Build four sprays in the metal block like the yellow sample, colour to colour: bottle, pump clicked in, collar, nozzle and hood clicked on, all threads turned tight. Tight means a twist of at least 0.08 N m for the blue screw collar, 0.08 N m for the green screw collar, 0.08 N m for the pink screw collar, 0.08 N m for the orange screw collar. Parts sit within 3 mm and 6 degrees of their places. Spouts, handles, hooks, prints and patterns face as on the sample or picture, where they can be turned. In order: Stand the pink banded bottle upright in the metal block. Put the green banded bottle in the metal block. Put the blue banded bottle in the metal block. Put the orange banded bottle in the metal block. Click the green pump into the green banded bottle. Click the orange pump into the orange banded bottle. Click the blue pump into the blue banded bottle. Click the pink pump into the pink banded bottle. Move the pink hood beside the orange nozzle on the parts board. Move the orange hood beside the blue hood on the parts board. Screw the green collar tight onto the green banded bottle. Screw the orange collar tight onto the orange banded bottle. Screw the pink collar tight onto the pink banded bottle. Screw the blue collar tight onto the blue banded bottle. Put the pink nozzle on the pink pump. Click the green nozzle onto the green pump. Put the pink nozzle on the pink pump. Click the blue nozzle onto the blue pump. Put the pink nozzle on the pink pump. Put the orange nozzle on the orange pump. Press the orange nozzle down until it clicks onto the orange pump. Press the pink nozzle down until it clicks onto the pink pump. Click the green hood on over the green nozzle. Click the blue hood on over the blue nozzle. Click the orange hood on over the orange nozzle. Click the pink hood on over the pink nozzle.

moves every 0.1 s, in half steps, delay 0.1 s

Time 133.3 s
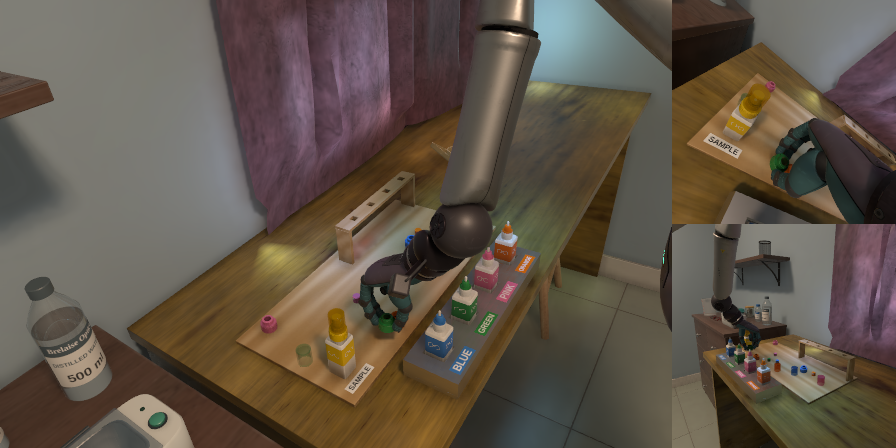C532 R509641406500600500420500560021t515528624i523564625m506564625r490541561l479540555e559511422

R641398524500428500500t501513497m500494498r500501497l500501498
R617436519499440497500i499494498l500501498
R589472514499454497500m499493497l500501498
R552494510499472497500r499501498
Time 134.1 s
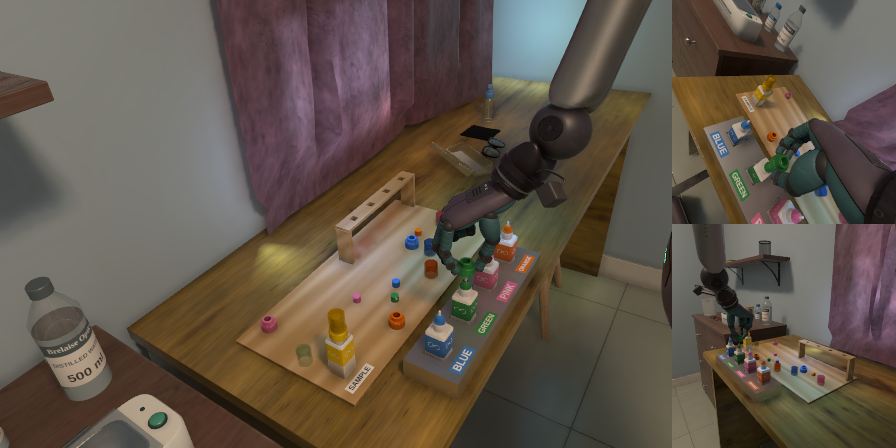C532 R539623411501600500401501511020t515529625i523564625m506564625r490542556l478542551e600492430

hold
R503500499t500513496r500501499
R503506497t500514496
R503514497
R503526497501500503500
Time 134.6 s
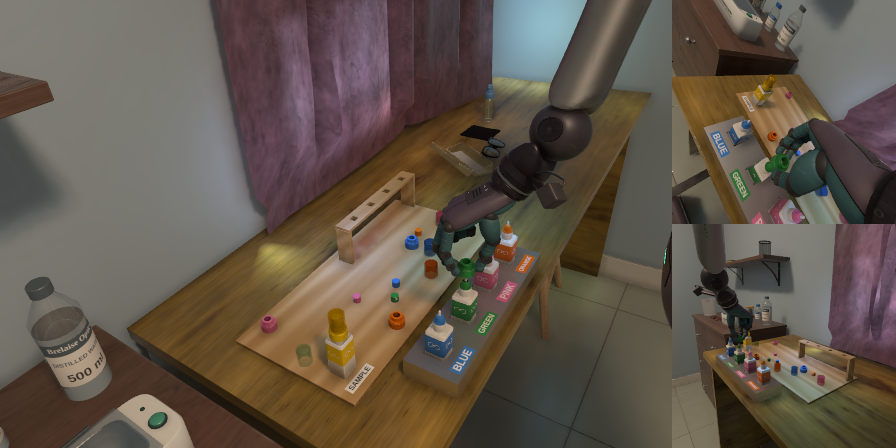C532 R539624411501600500401501511020t515529624i523564625m506564625r490543556l478542551e600492431

R503534499
R503536499
R503534499500500500500
R501524498
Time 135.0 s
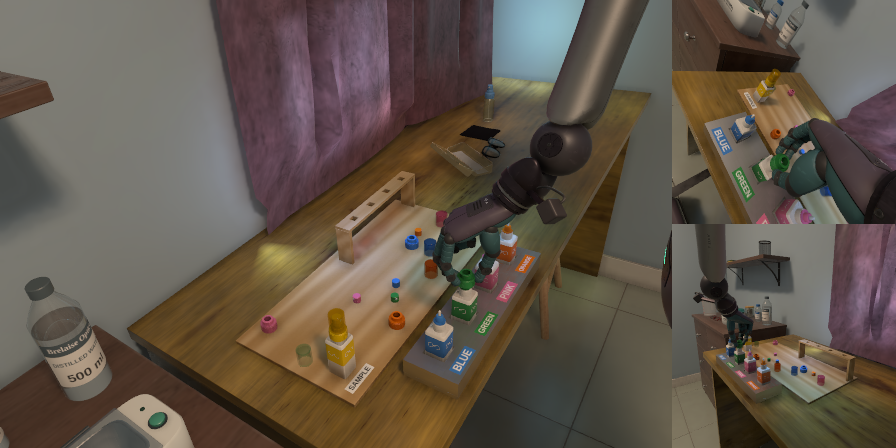C532 R539629411500600500401500511020t514529624i523564625m506564625r490543556l478542551e598498435

R501516498500502500500
R502506501500508500500
R503502499500520500500
R500502500500550500500
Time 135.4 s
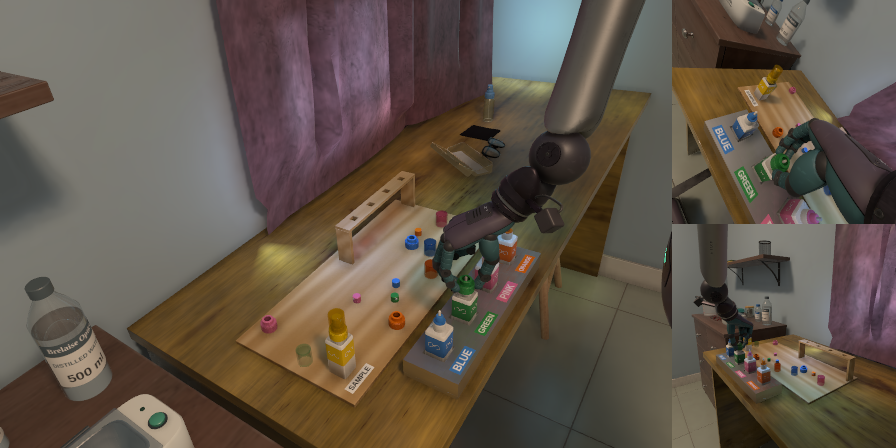C532 R539632411500600500401500514020t514529624i523564625m506564625r490543556l478542551e595501438

R499502497500584500500
R500502500500612500500
R502504501501628498500e388522458
R504504500501636498500
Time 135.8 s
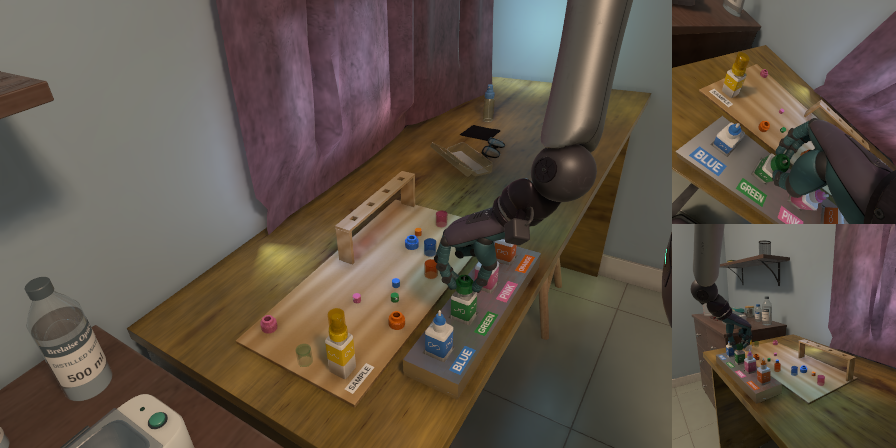C532 R538632411499600499419500559020t513529624i523563625m506564625r490543556l478542551e584501433

R504504500501638498500t503514496
R507502498501640498500e425542477
R505502498501640498500
R505504498501640498500
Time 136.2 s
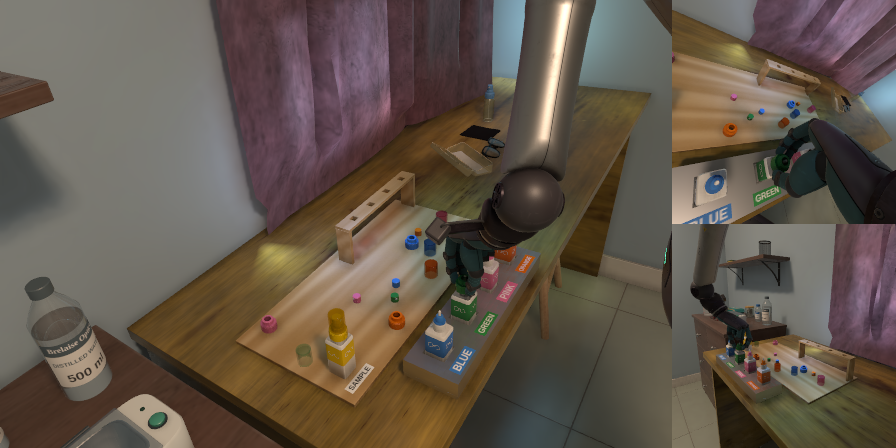C532 R538632411499600500486500599020t514529624i523563625m506564625r490543556l478542551e569506427

R503504497501640498500e470548510
R504502495499640497500
R503502497498640499500
R503502497498640499500
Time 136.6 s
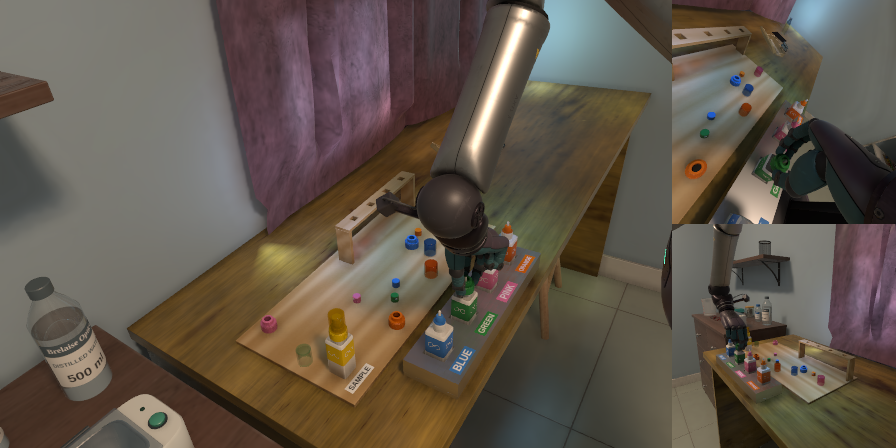C532 R539632411500600500563500578020t514529624i523563625m506564625r490543556l478542551e563513428

R503502497500640500500
R503502497498640499500
R503502499498640499500e546534553
R501502498498640499500
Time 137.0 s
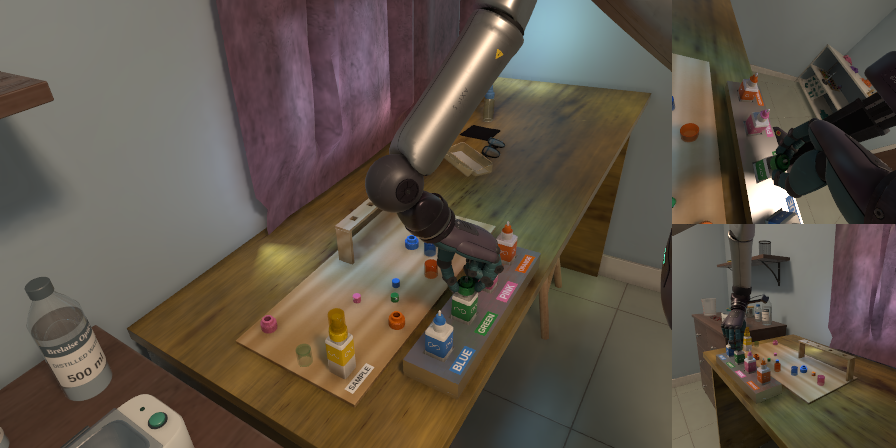C532 R539632411500600501600500507020t515529624i523563625m506564625r490543556l478542551e566519434

R500504500500640500500
R501504498500640500500e590520559
R501502498499640502500e620538571
R501502498499632502500e638554574
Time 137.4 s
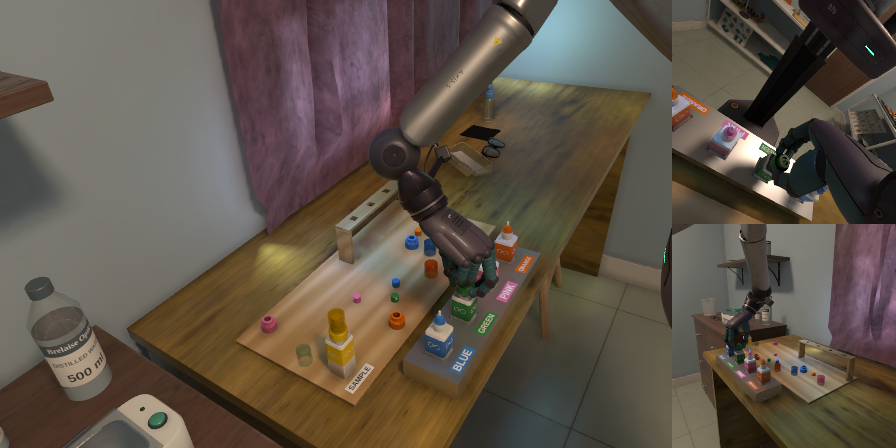C532 R539632411500600501574500432020t515529624i523563625m506564625r490543556l478542551e577522443

R501502498497620501500e637554561
R501502498497590501500e609544541
R501502498497556501500t502510498i499496499m500495499
R501502498500522500500t501504500i500499500m500498500
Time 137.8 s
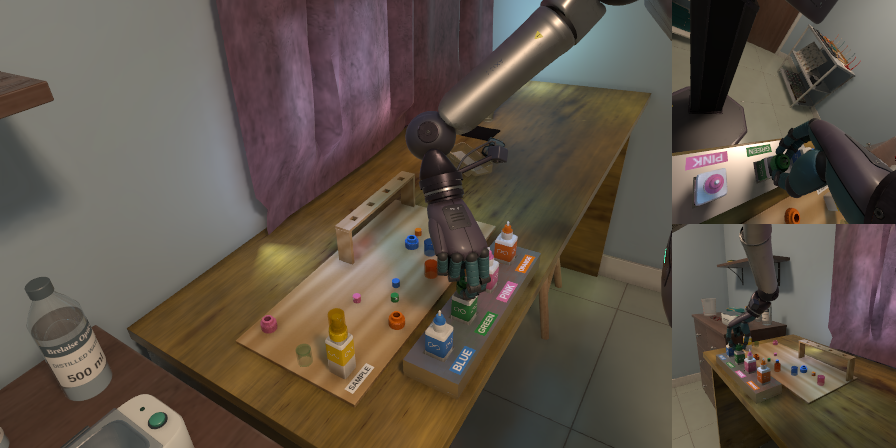C532 R539632411500600500518500402020t515529624i523563625m506564625r490543556l478542551e599530453

R501502498500492500500t500499500i500501500m500501500
R501502498500454500500t500497500i500503500m500503500
R501502498500420500500t500496500i500505500m500506500
R501500498500392500500t500494500i500508500m500508500r500498504l501498502
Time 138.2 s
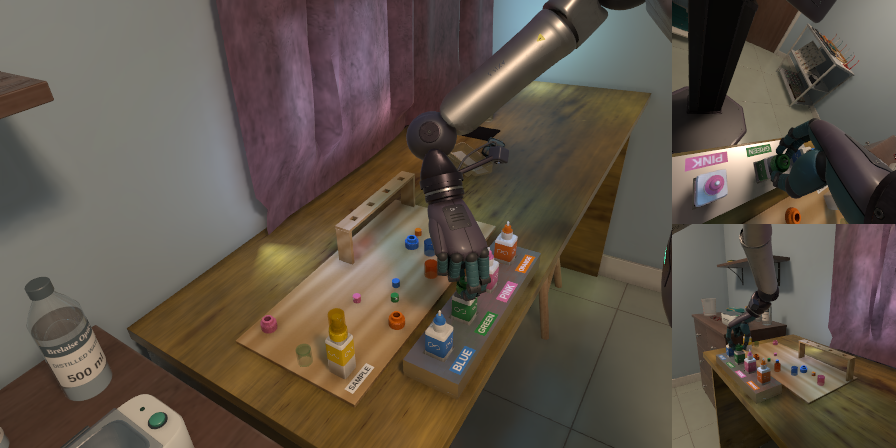C532 R539632411500600500527500404024t515526624i523565625m506566625r490543556l478542551e600532454

R501498498500376500500i500505500r500499504l500499503
R501498498500368500500t500497500m501503500r500498507l501498506
R500498500500366500500i500501500e406500461
R500498500500366500500r500500504l500500503
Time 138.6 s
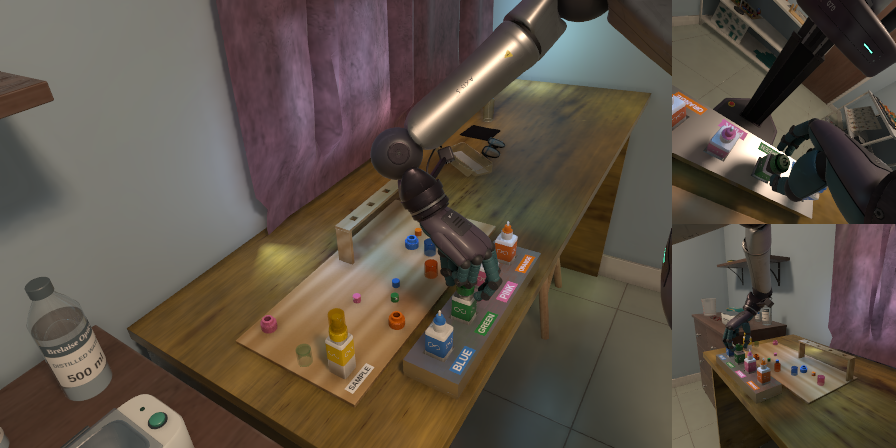C532 R539633411500600499584500446036t515521625i524571625m506572625r490541561l479540556e584533450

R500498500502364501500r500500502l500500502
R501498498502364501500r500500502l500500502e441478459
R501498498503364499500r500500502
R501498498503366499500r500500502
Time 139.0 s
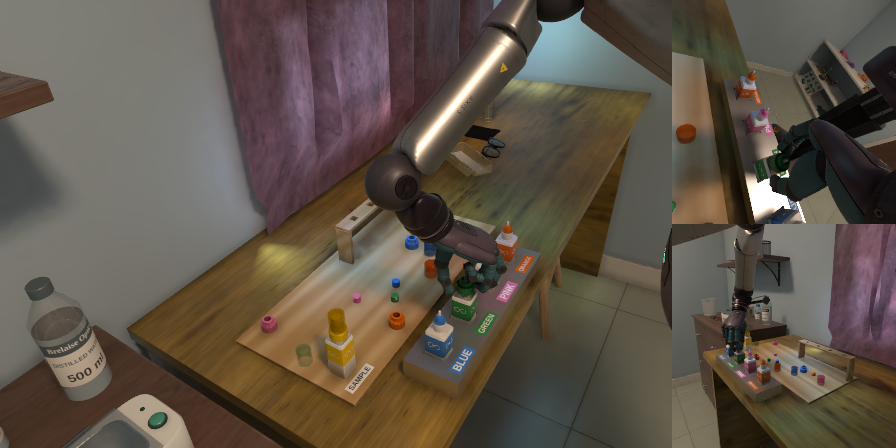C532 R539633411500600499597501523036t514521625i524572625m507572625r490540565l478539559e572531443

R502498501502366501500e481466473
R502498501500366500500
R503498499500366500500
R503498499500366500500e520456493
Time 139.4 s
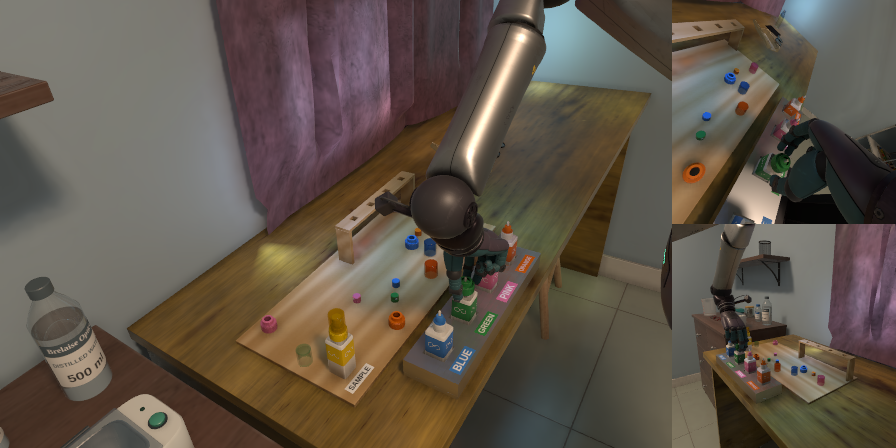C532 R539633411500600500551500586036t514521625i524572625m507572625r490541566l478539559e568525438

R503498499500366500500
R503498499500366500500
R503498499501366503500e568448512
R503498499499366502500
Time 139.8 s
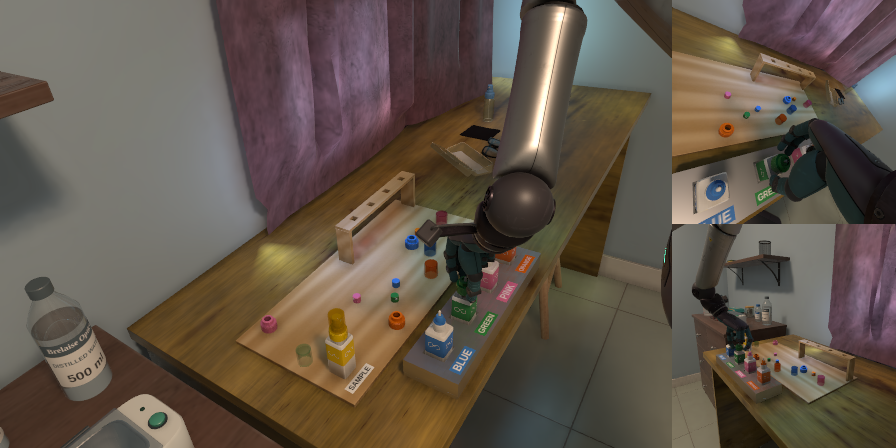C532 R538633411501600500474500597036t514521625i524572625m507572625r490541566l478539559e572517437

R503498499499366502500e601454521
R503498499500374500500
R504498500499386502500
R504498500499416502500e580482515
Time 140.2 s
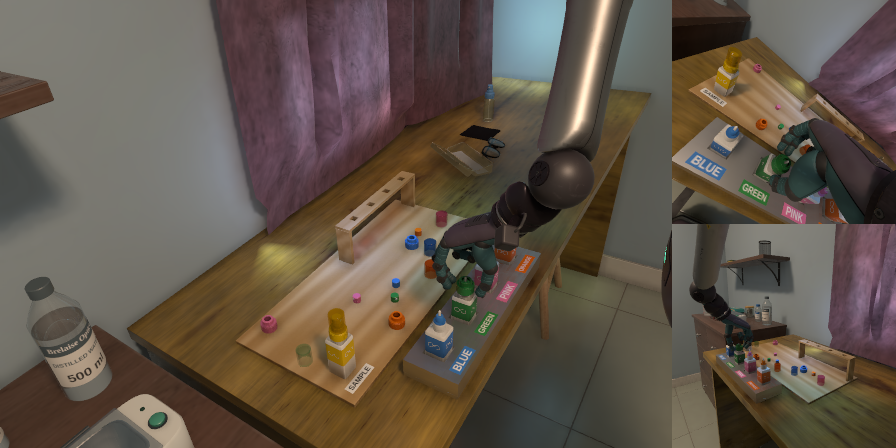C532 R538633410500600500414500551036t514521625i524572625m507572625r490541566l478539559e587508440

R506498502499446502500t500506500i500496500m500495500
R503500503500474500500
Rm500495500
Rt500505500i500496500m500495500
